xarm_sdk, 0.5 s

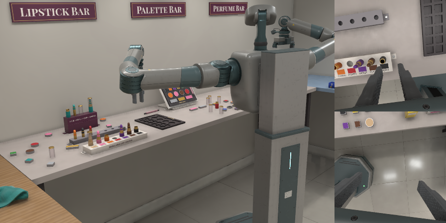R 381 -475 308, 0 0 -100, 0 -100 0, 128. L 395 530 194, 0 2 -100, 26 -96 -2, 36. Base. Camera -1314 1193 622, 87 -42 -26, -45 -89 -3
right.set_servo_cartesian([381.1, -475.2, 308.0, 179.9, 0.1, 0.0])
right.set_gripper_position(850)
left.set_servo_cartesian([394.7, 529.6, 193.7, -179.0, -0.1, 15.2])
left.set_gripper_position(237)
base.move(0.0, 0.0, 0.0)

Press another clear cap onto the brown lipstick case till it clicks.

right.set_servo_cartesian([381.2, -475.4, 307.8, 180.0, 0.0, 0.0])
left.set_servo_cartesian([429.0, 381.1, 193.0, -179.7, 0.1, 15.2])
base.move(0.0, -0.1, 0.0)
